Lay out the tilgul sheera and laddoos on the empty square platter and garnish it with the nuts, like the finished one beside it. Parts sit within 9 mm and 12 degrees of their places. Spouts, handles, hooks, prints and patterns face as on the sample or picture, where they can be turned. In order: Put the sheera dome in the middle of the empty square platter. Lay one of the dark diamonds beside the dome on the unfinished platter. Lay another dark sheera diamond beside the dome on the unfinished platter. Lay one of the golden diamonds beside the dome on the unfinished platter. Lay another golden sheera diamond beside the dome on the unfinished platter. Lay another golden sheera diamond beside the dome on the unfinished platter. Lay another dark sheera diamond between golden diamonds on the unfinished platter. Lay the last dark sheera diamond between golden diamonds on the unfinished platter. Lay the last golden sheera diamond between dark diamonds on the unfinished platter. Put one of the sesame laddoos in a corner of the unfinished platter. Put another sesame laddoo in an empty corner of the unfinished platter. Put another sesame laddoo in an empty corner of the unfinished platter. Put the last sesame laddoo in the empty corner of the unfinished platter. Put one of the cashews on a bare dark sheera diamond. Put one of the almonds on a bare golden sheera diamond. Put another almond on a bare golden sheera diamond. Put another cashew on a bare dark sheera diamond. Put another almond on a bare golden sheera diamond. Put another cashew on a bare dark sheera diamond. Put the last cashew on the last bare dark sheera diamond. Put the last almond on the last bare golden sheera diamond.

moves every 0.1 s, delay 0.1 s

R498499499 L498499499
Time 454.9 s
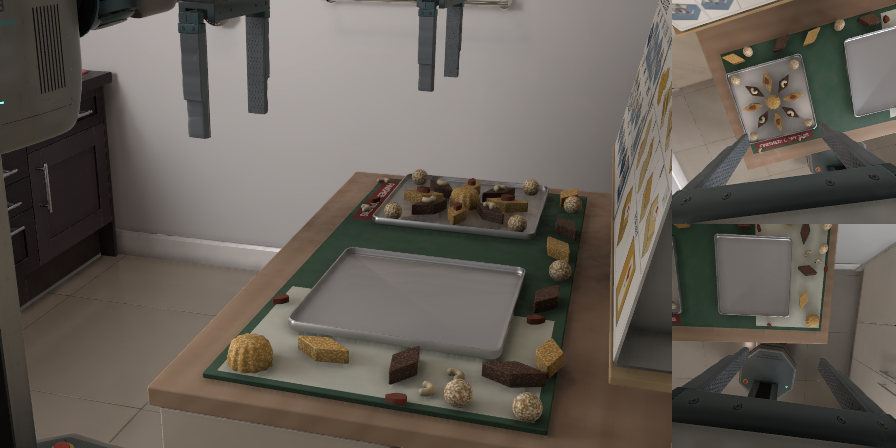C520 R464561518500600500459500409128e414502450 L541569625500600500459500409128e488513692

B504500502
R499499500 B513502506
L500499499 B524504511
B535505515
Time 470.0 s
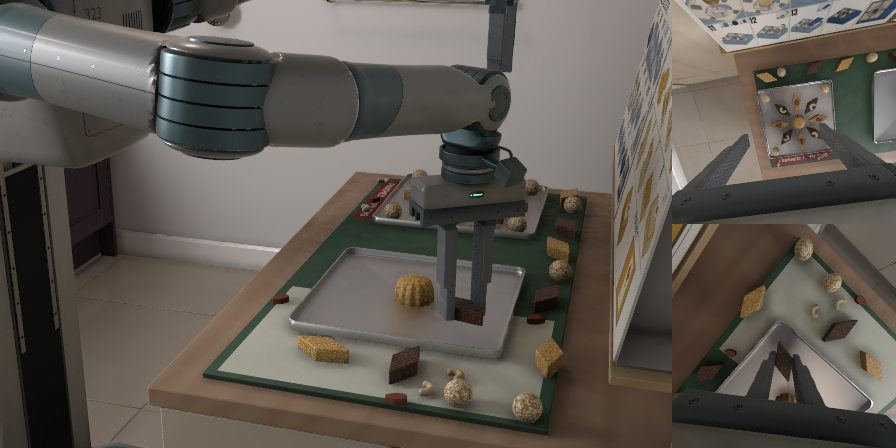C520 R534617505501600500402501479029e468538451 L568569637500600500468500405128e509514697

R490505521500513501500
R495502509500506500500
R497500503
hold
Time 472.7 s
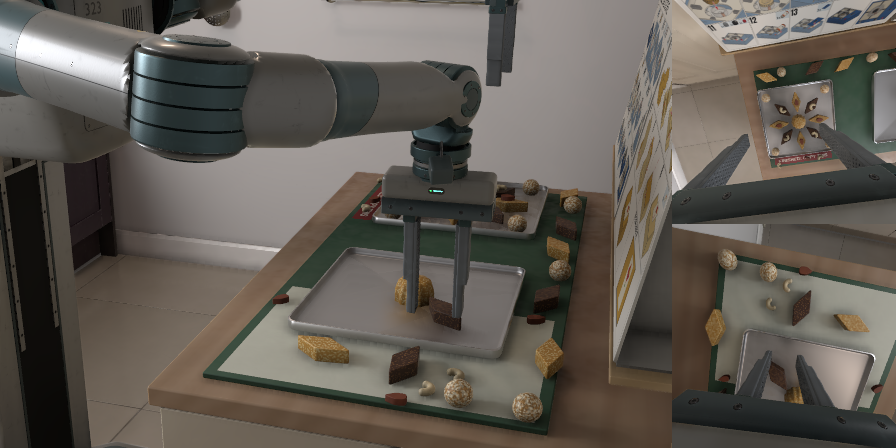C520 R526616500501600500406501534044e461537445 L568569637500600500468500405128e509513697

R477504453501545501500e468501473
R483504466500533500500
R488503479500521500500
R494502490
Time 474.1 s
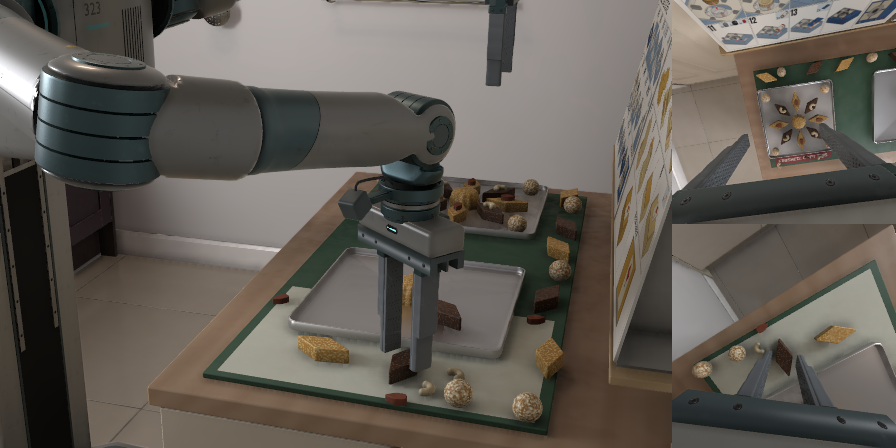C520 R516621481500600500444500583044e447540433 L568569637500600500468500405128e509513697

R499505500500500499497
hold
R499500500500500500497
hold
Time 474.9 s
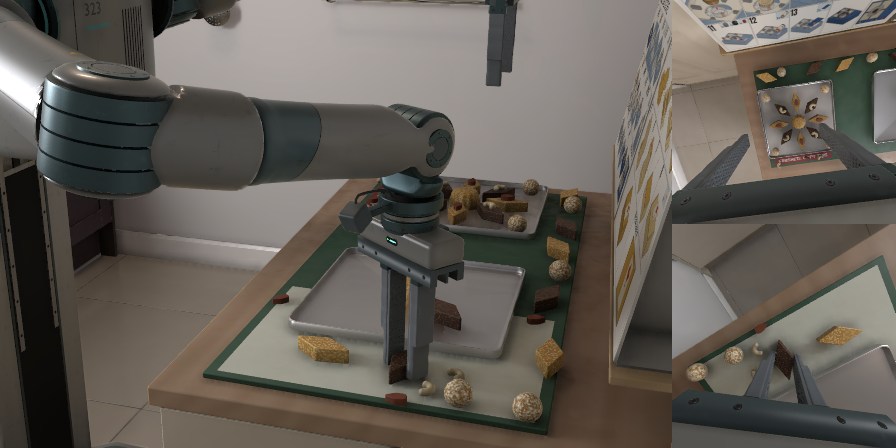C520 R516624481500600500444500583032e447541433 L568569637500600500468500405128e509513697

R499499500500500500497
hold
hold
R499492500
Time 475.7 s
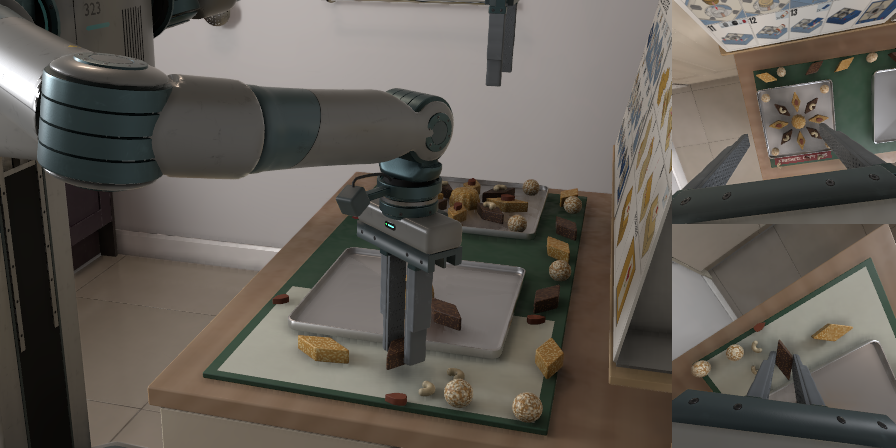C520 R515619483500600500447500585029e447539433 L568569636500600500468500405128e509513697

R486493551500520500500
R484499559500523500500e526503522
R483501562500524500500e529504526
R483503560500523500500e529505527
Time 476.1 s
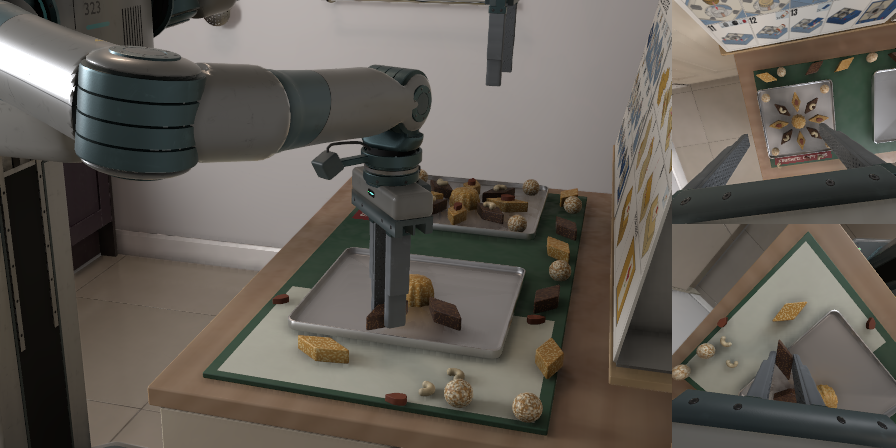C520 R511616502500600500469500595029e453538438 L568569637500600500468500405128e509513697

R484506554501521500500e526508526
R489506538501516500500
R493504523501510500500
R496502510500505500500
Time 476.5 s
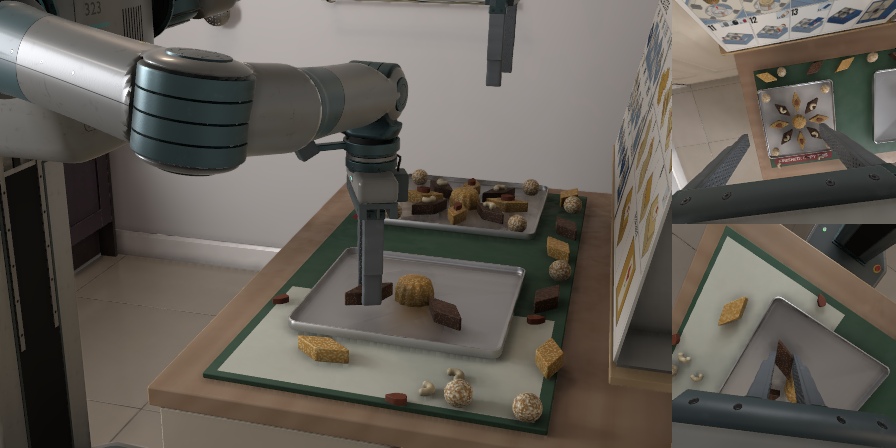C520 R507619519500600500493500600029e463540447 L568569637500600500468500405128e509513697

hold
hold
R499499500501500500500
hold
R499500500
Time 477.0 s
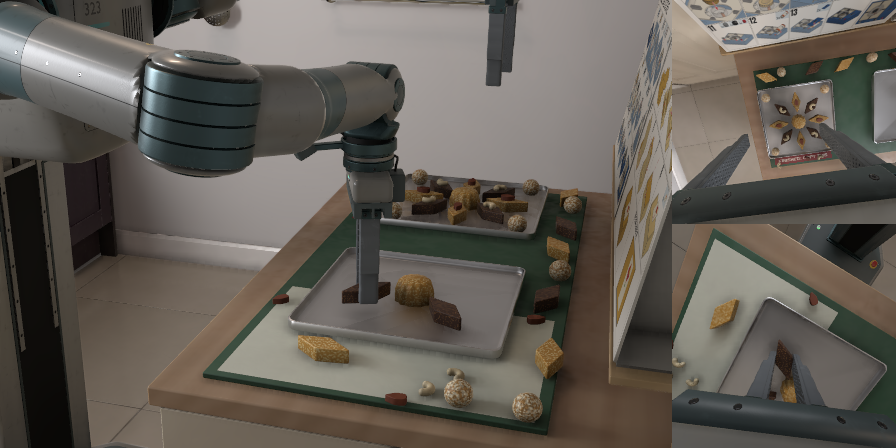C520 R507619521500600500495500600029e464541448 L568569637500600500468500405128e509513697

R499504500
R499508500500499500500
R499510500
R499508499
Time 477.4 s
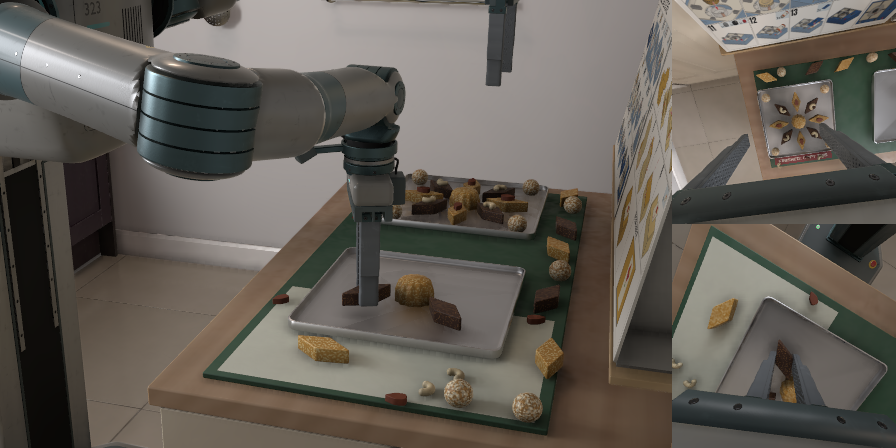C520 R507621521500600500495500600029e464542448 L568569637500600500468500405128e509513697

R499505499
R499502499500500500510
hold
hold
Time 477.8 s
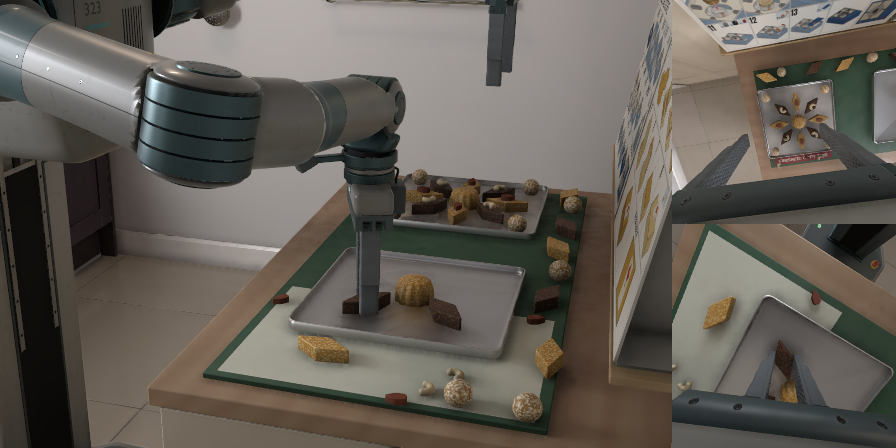C520 R507623521500600500495500600040e464544448 L568569637500600500468500405128e509513697

hold
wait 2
R499491500
R498484499
R497480495500501499500
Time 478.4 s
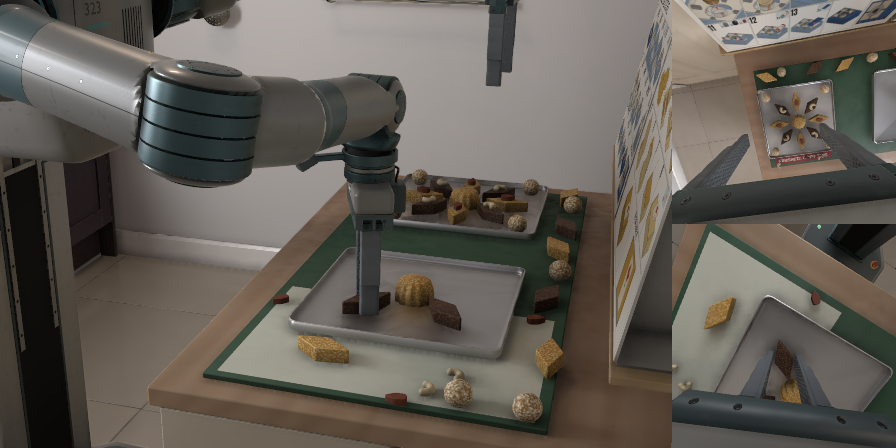C520 R507622521500600500495500600039e464543448 L568569637500600500468500405128e509513697

R493481488500503500500
R488487475500505500500
R482493462500507500505
R478499452500509500500
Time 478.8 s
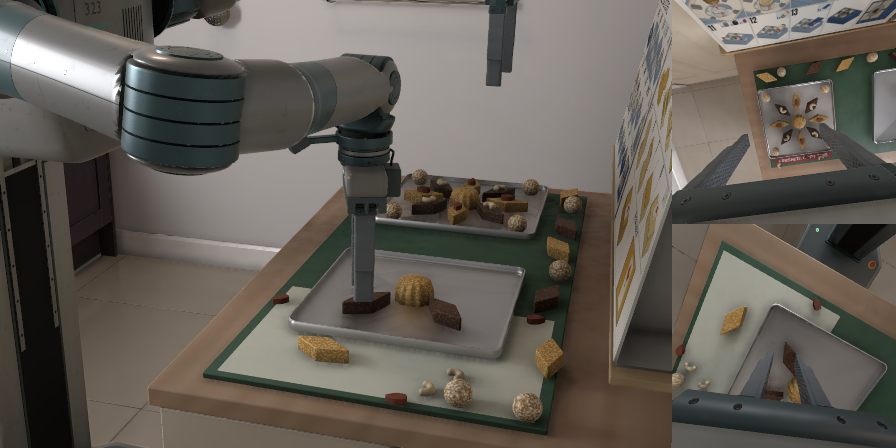C520 R504616516500600500499500600042e461540445 L568569637500600500468500405128e509513697

R476501448500510500500
R476503449500510500500e457499468
R478504454500509500500e460499473
R484504467500507500500e470500481
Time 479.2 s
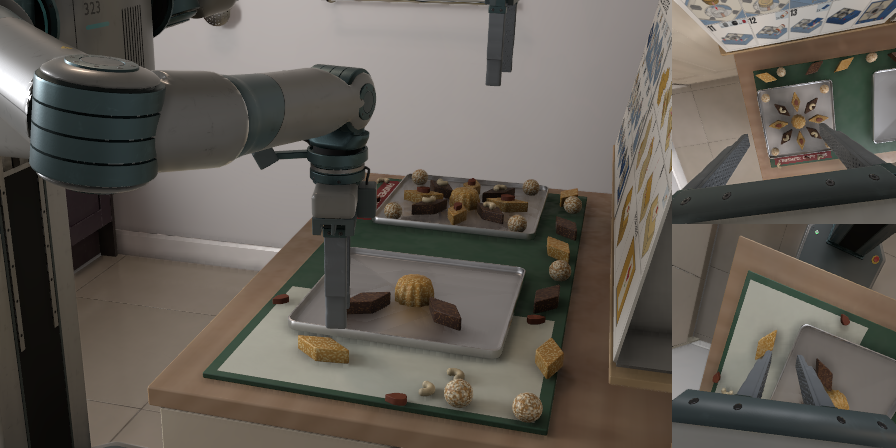C520 R496617498501600500511500599044e446539432 L568569636500600500468500405128e509513697

R490504479e483500490
R495502490500502501500e493501496
hold
hold
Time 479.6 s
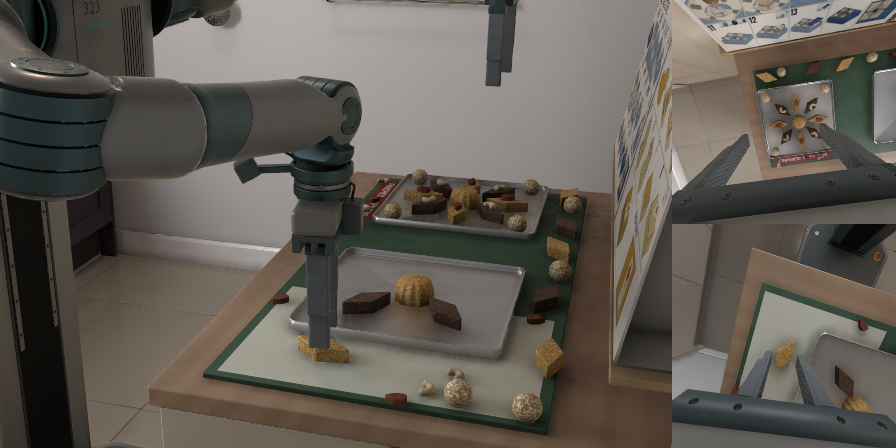C520 R492618491500600501516499599044e437539427 L568569637500600500469500405128e509513697

hold
hold
R499505501
R499511501500501499500
R499515501
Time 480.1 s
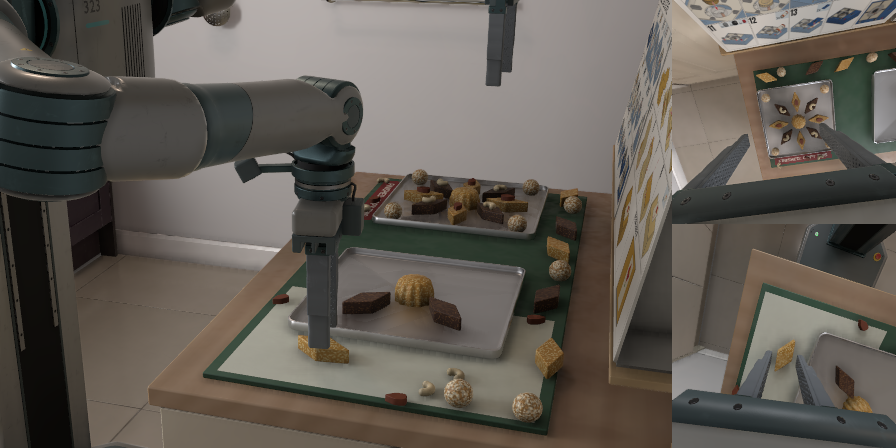C520 R492618491500600501516500599044e437539427 L568569636500600500468500405128e509512697

R499513500500501500497
R499509500
R499505500500500500497
hold
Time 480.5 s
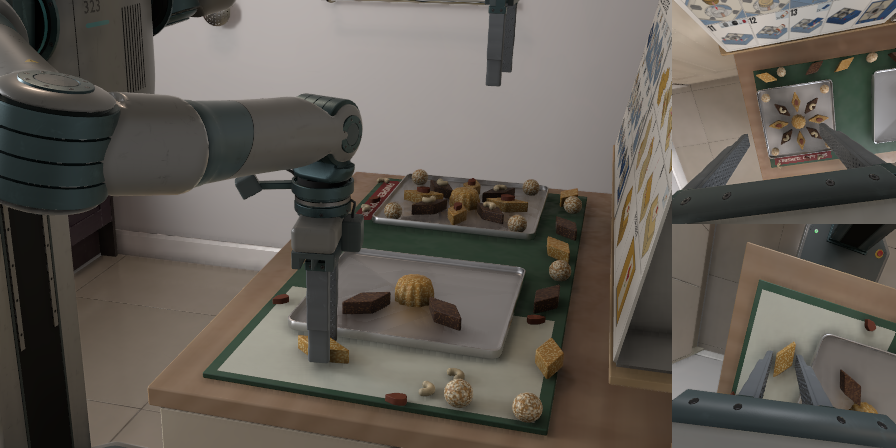C520 R492623491500600501517500599041e437542427 L568569636500600500468500405128e509512697

R499500500500500499497
hold
R499499500500500500497
hold
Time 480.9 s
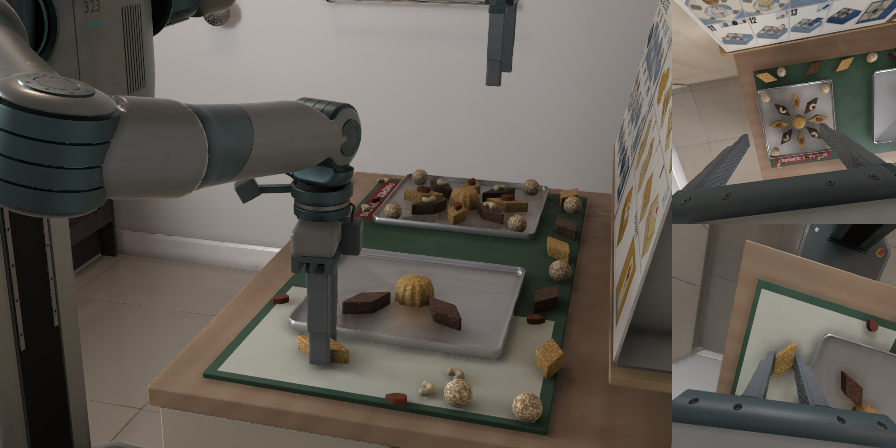C520 R492624491500600500517500599035e437543427 L568569636500600500468500405128e509512697

R499499500500500500497
hold
R499498500500500500497
R499491501
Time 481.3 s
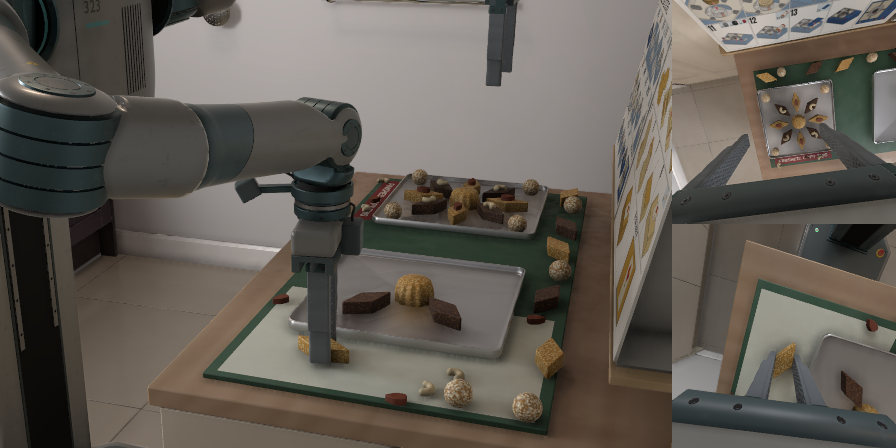C520 R492624491500600500517500599030e437543427 L568569637500600500468500405128e509512697

R501484505500499500500
R504477516500497500500
R507476529500495500500
R511482544500493500500e538491524
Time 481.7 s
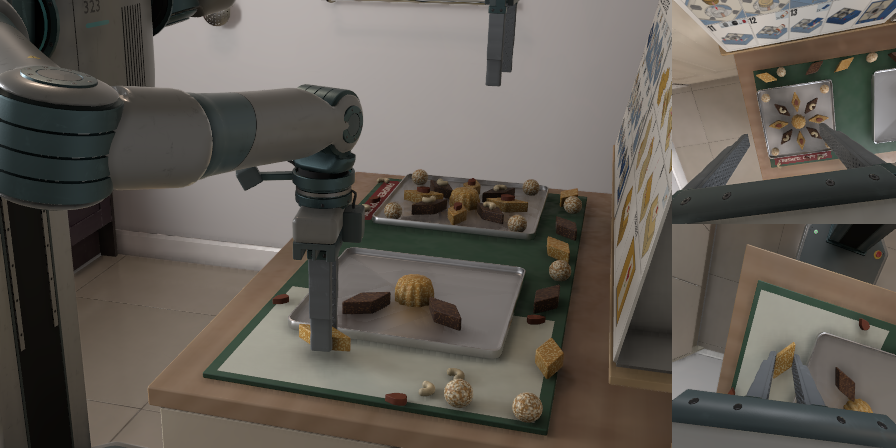C520 R493620493500600500516500599029e439541428 L568569636500600500468500405128e509512697

R513490553500492500500e546495533
R515496558500491500500e549499539
R515498559500490500500
R515499559500490500500
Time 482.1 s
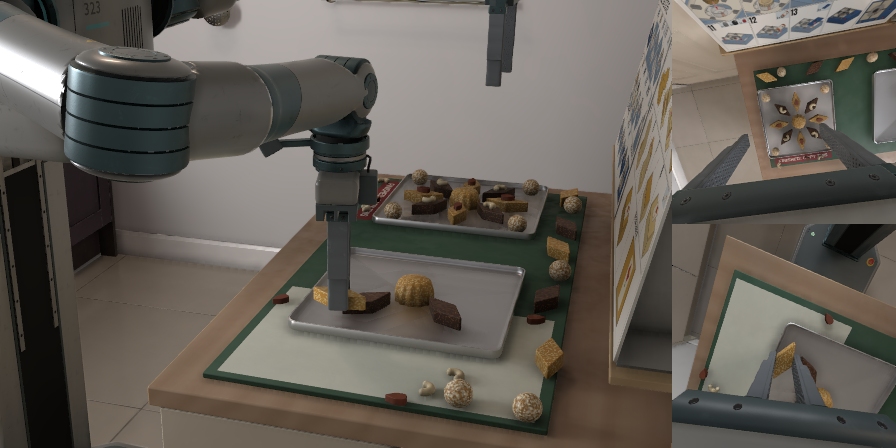C520 R498615510500600500506500600029e454538438 L568569637500600500469500405128e509513697

R514500556500491499500
R511502547500493499500
R508505534501495499500
R504509519501497500500
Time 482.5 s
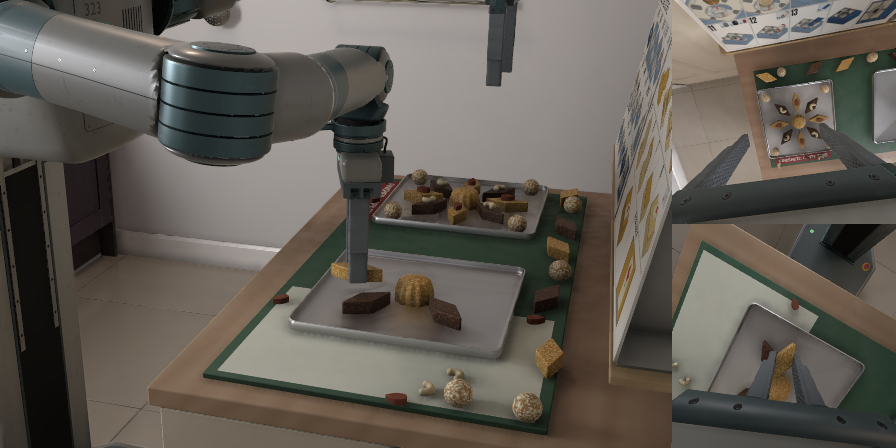C520 R504615530500600499495501600029e469540454 L568569637500600500468500405128e509513697

R501511508
R499508502
hold
hold
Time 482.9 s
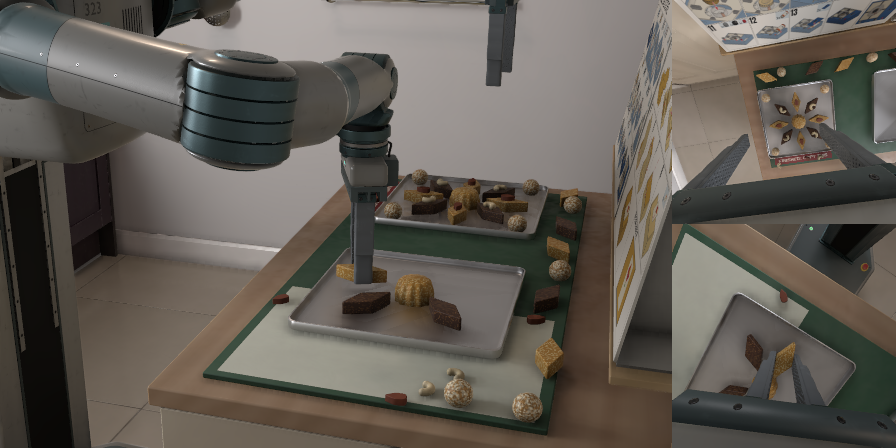C520 R505619535500600500492500600029e472543458 L568569636500600500468500405128e509513697

hold
R500504499500499499500
R501509498
R501511498
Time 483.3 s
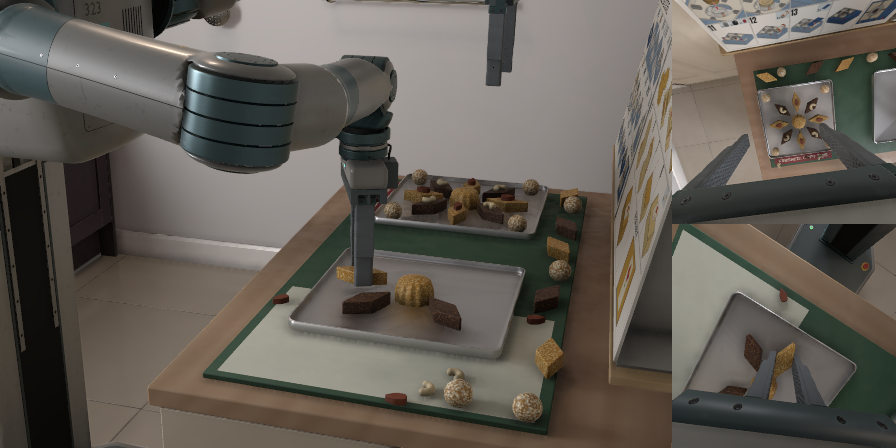C520 R506620536500600500492500600029e472543458 L568569637500600500468500405128e509513697

R500509499
hold
R499502500500500500509
hold
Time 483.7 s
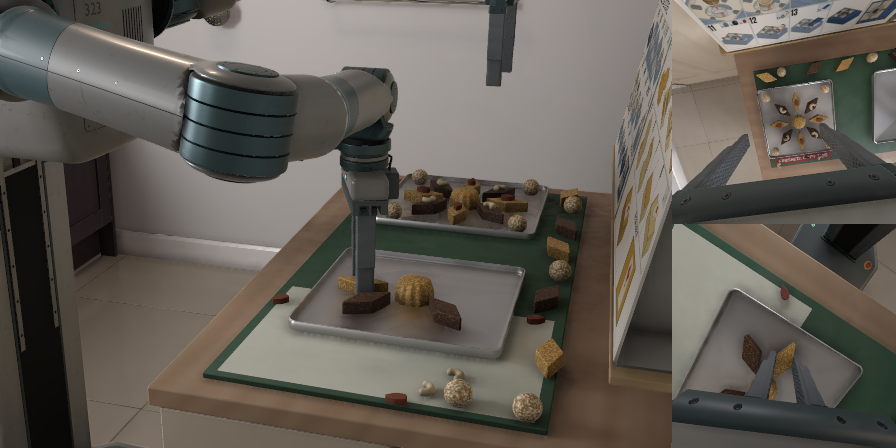C520 R506623535500600500491500600032e472545458 L568569637500600500468500405128e509513697

hold
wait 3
R499490499 L503507499500497500500
R499480498e501485499 L510518499500492500460
R499467493500499500500 L527532499500481500460
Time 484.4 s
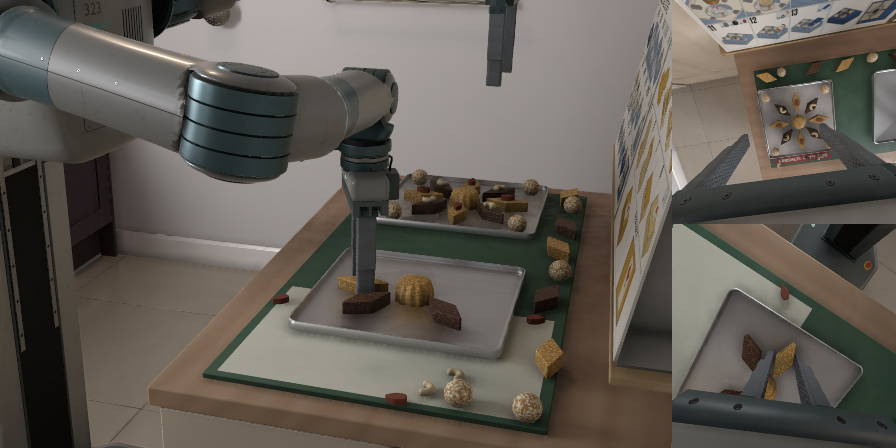C520 R506623535500600500491500600038e472545458 L568569637500600500469500405128e509513697

R500459484500496500500 L543543499500470500460
R500459466500492500500 L556553499500461499460
R501464449500487500500 L562559498501457499467
R501477435500484500500 L560562498501459499500
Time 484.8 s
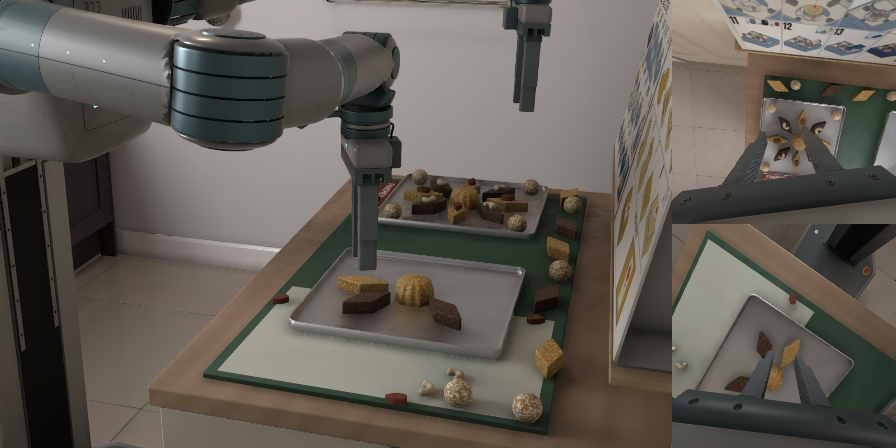C520 R506610530501600500487500599038e469536453 L582584636499600499501499400049e515518689

R502489429500482500500 L552561498501464499500e526531446
R502497427500482501500 L535557499500475498500
R502500427500482500500 L519550500500486498500
R502501427499482500500e460499469 L507538501500494498500
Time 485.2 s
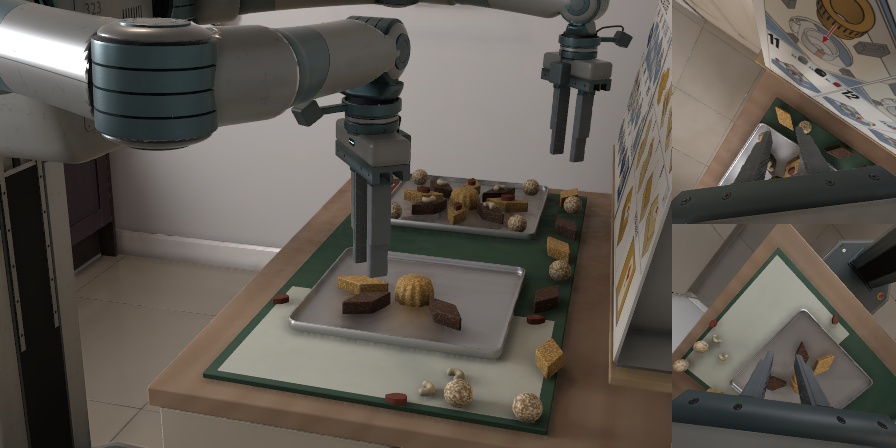C520 R507604506500600501466500594038e454533438 L601606635498600500544501410044e525529671

R501502427499482500500e462499473 L502525500
R502503430499482500500e466499478 L500513499
R502503437500484500500
R501503454500488500500 L499500500
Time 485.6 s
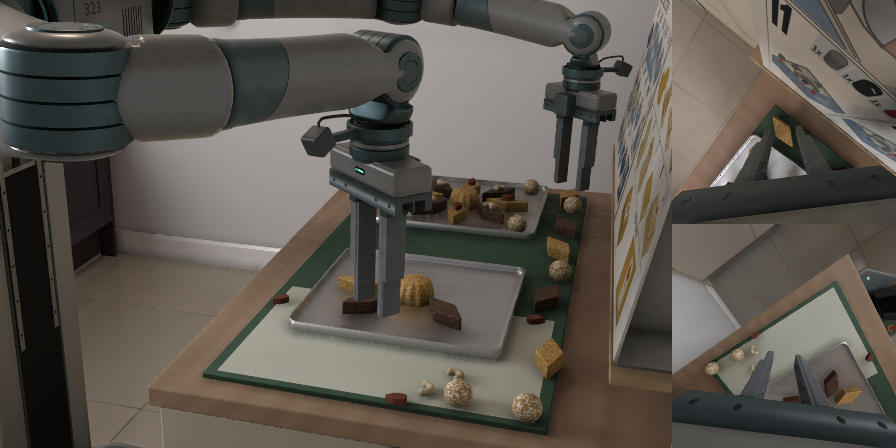C520 R507605480500600500446500584038e439532428 L603617635500600500549500413044e526535668

R500502472499493500500
R499501488499496499500
hold
hold
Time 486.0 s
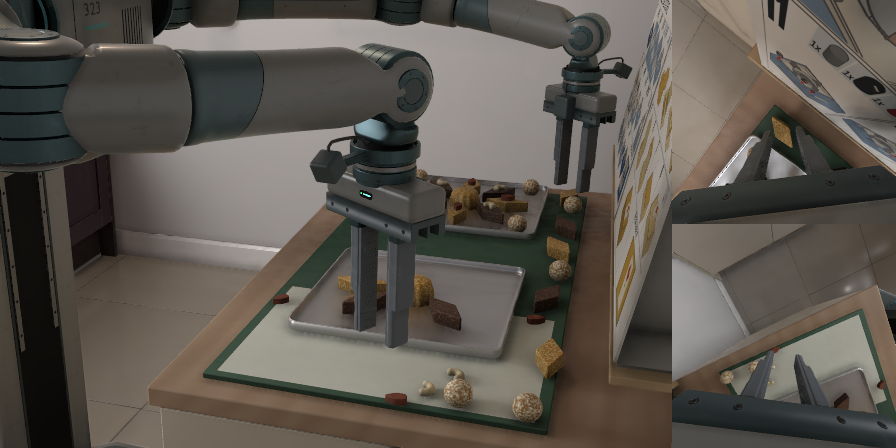C520 R508606467500600501437499578038e433533425 L603618635500600500549500413044e526536668

hold
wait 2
R500499501 L498498500
R500499502 L497498500
hold
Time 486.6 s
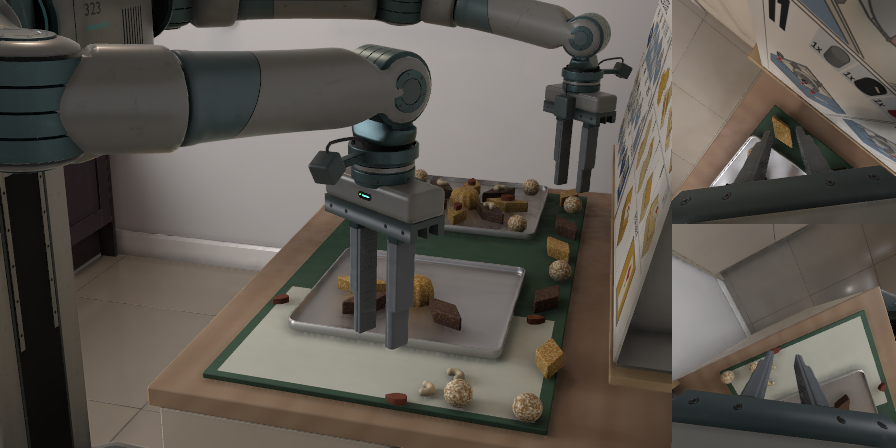C520 R508606467500600500437500577038e433533425 L603618635500600500549500413044e526536669

L498498500
R499499500
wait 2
L499506501
L500512502
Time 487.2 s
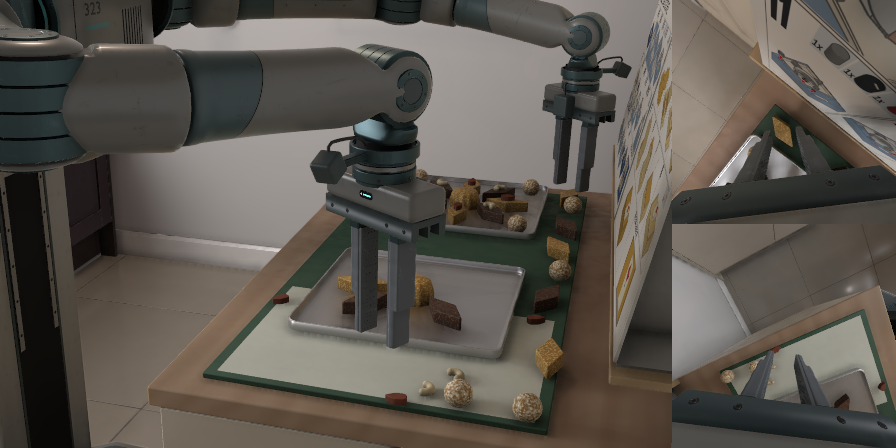C520 R508606467500600500437500577038e434533425 L603617635500600500549500413044e525535669

L499516502
L499514501500500500497
L499509500
L499505500
